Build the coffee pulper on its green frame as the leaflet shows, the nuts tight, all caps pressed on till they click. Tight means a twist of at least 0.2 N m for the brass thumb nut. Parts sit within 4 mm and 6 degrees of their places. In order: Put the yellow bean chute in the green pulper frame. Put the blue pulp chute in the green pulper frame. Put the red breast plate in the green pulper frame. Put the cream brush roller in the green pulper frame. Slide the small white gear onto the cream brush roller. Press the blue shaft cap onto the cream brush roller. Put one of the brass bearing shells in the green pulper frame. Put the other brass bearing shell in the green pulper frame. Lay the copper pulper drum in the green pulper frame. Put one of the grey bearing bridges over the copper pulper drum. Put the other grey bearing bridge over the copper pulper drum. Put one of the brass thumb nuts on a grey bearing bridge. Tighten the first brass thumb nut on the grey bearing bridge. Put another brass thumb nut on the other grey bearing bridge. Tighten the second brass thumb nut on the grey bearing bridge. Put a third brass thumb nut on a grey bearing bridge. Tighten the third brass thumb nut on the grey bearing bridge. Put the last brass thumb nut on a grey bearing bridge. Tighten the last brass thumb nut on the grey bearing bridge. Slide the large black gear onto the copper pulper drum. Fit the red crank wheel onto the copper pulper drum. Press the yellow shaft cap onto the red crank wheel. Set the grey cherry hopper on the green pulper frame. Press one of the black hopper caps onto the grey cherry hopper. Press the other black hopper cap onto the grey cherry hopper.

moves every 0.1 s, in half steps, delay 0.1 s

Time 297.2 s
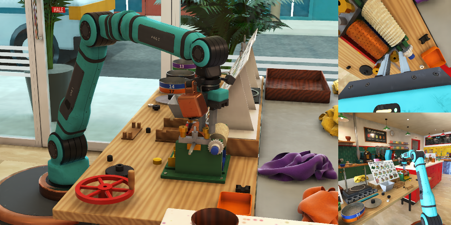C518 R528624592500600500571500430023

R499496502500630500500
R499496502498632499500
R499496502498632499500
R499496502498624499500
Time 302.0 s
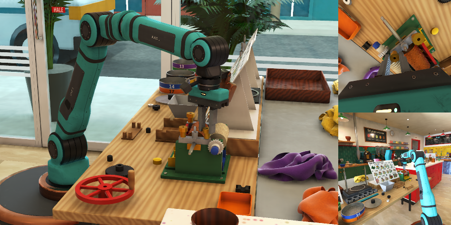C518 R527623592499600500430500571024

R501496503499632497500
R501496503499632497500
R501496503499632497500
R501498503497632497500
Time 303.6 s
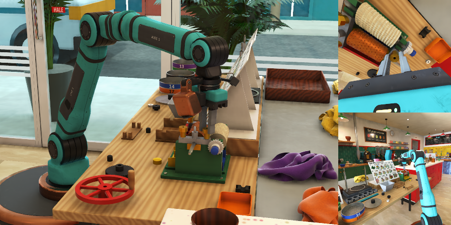C518 R527624592500600500555500417024

R499496502498632499500
R499496502498630499500
R499496502500622500500
R499496502501584498500
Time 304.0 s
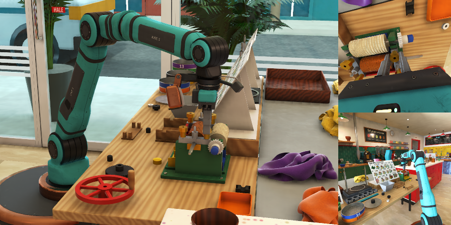C518 R527624592499600500475499403024

R499496502501534498510
R499496502500470500508
R499496502500420500500
R499498504500390500500
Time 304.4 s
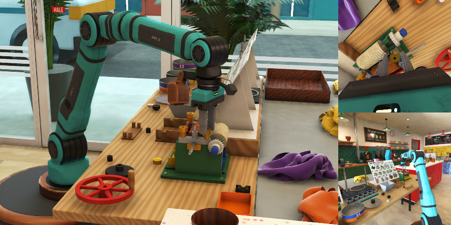C518 R528624592499600500453500412032

R499496504500382500500
R499496504500382500500
R499496502500382500500
R497496501500380500500
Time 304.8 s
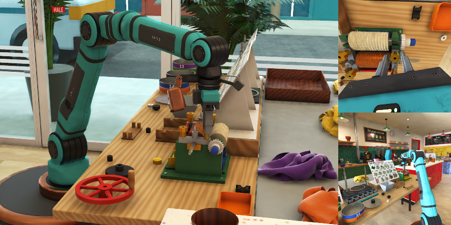C518 R528624592499600500516500401032

R497496501500380500500
R497496501498382499500
R499496502498382499500
R499496502500382500500
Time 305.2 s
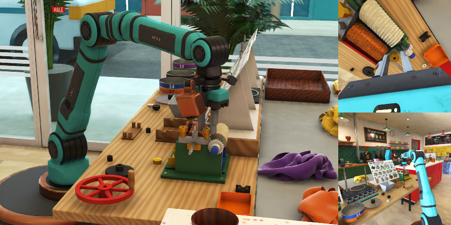C518 R528624592499600500579500439032

R497496503500382500500
R497498501500382500500
R497496503500382500500
R499496502500382500500
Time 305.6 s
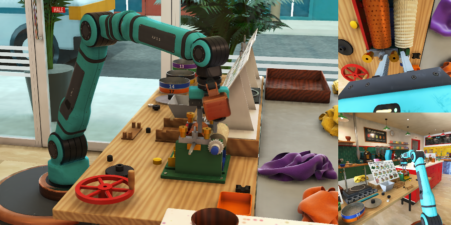C518 R528624592500600499600500510032

R499496502500382500500
R497496501500382500500
R497496503500388500500
R497498503500424500500
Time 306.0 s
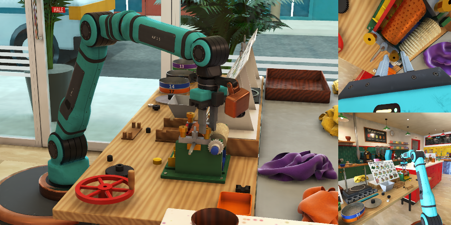C518 R528623592500600499566501575032

R497498501500470500468
R499498502500538500500
R499496502501590498500
R499496502501622498500
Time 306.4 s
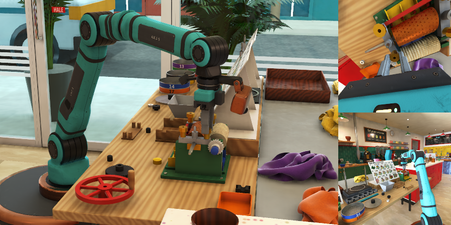C518 R528624592500600499544501590025

R499496502501630498500
R499496502500630500500
R499496504500630500500
R499496504499630497500
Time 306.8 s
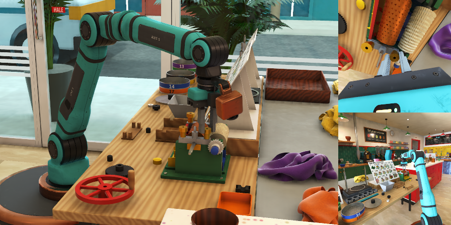C518 R527624592500600500595501532025

R499496504499630497500
R499496502499630497500
R501496503501632498500
R501496503501632498500
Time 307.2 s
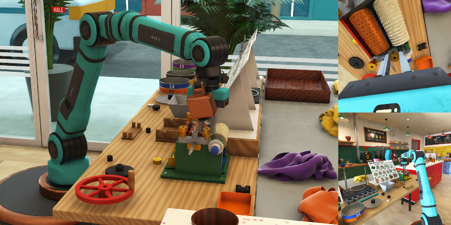C518 R527624592500600499588500452025

R501496503501624498500
R499496502500586500500
hold
hold
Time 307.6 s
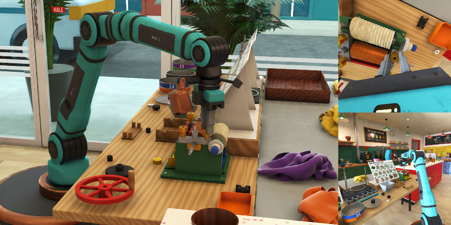C518 R528624592500600500532500405024

hold
hold
hold
R497498501498536499500
R497498501498562499500
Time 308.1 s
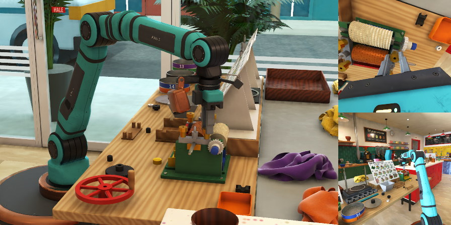C518 R528624592500600500528500404023

R497498501500560500500
R499498502500532500500
hold
hold
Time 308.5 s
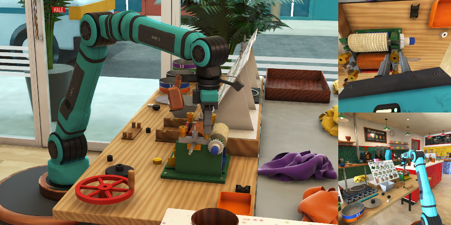C518 R528624592500600500500500400024

hold
R499498502500504500510
hold
R499496502
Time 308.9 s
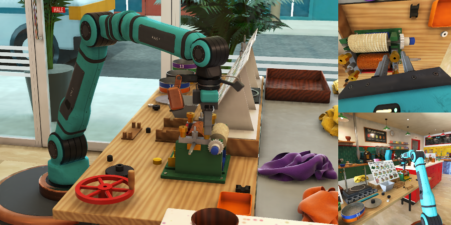C518 R528624592499600500498500400034

hold
hold
hold
R499474502
R497450503499496502500
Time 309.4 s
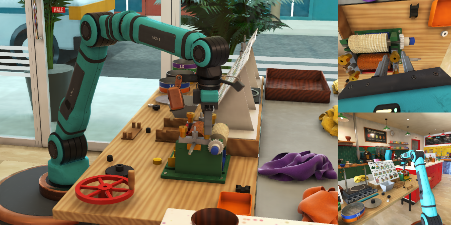C518 R528624592500600500498500400034

R495436503498492506500
R489440503498486512500
R475458505499484515500
R455474509499480516506
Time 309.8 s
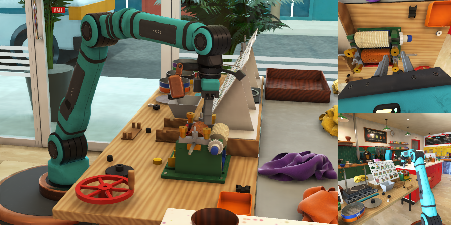C518 R527615592496600499502499400034

R420494514498472527500
R394508516493462535500
R379520517491456541500
R372528517488456538500
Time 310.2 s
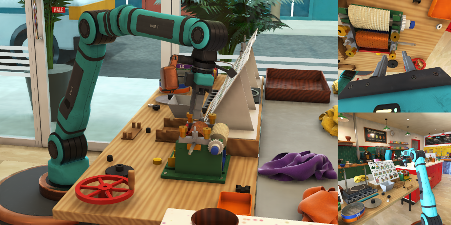C518 R515613593482598496519499402040

R372534517486458537500
R373538516484460535500
R378544513483460534500
R382548512479460533500
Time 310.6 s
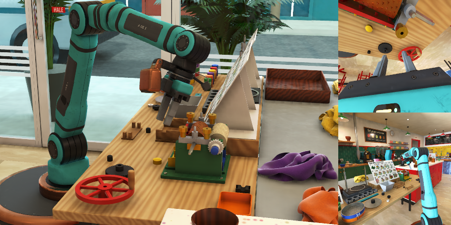C518 R493619596463591480545499411040

R387552512475458532500
R391556511473456531500
R405562509472456529500
R425568505472460527500
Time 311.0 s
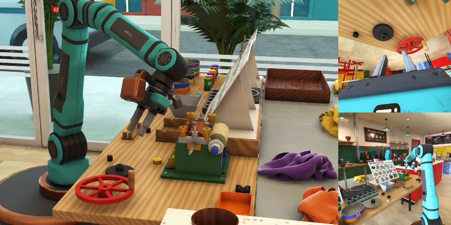C518 R472628598454578458567499425040

R455566502477468520500
R482558498483476513500
R496536499489486507500
hold
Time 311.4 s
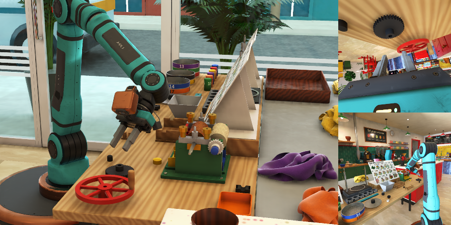C518 R462640598455564437581500441040

hold
hold
hold
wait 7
R497510501500484500500
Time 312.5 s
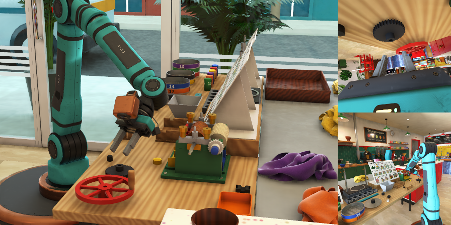C518 R462643598456562435583499444040

R497522501500472500500
R497540503500470500500
R497550503500480500500
R497554501
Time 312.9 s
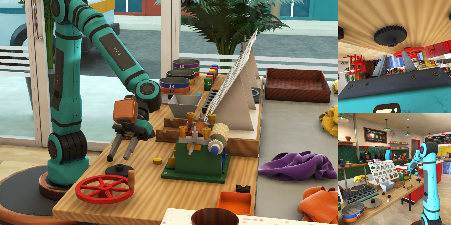C518 R462648598465562429590500456040

R497544501
R499524502
hold
hold
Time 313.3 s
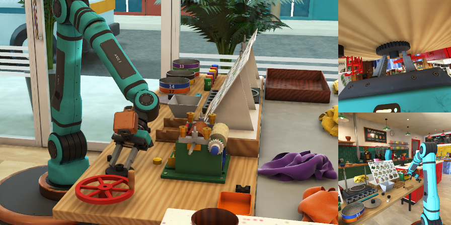C518 R462655597467562429591500458040

R497498501500500500460
hold
hold
hold
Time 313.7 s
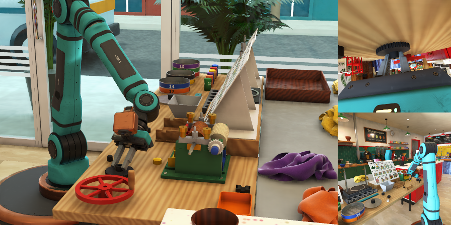C518 R462655597467562429591500458024

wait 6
R497478501
R497458501
R500442500503498497500
R504440499509496492500
R516440490520492483500
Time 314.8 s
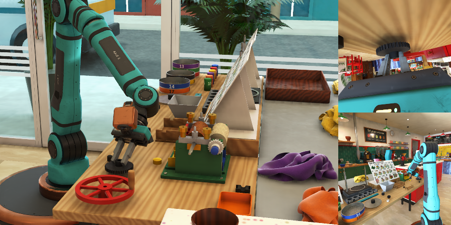C518 R462650597467562429591500458024

R527436481531486474500
R539428471542482467500
R547420465548480463500
R559428454554480463500
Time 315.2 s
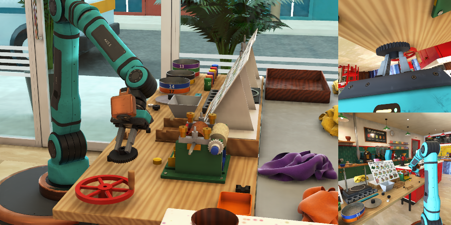C518 R466639594481577440593495464024

R572440446559478462500
R582462434562476463500
R586478429562474463500
R587490427563476468500
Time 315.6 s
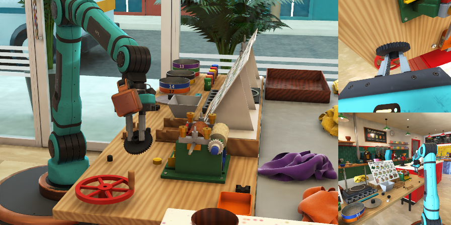C518 R478628585507595470595484473024

R584496429562478472500
R580500434558480477500
R576506441553482479500
R578516454556482482500
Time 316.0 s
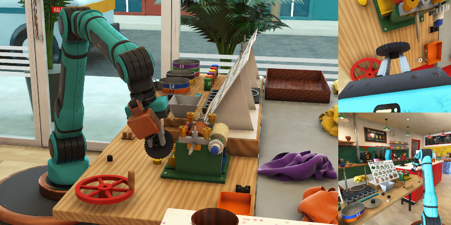C518 R494627571526596510595476479024

R581528470560480484500
R577536483557482485500
R563534493548484488500
R537520502530490493500
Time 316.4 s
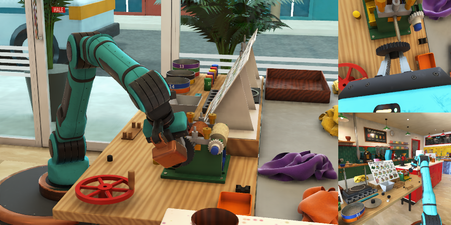C518 R509631564532584544595473482024

R518510504
R503500505504500499500
hold
hold
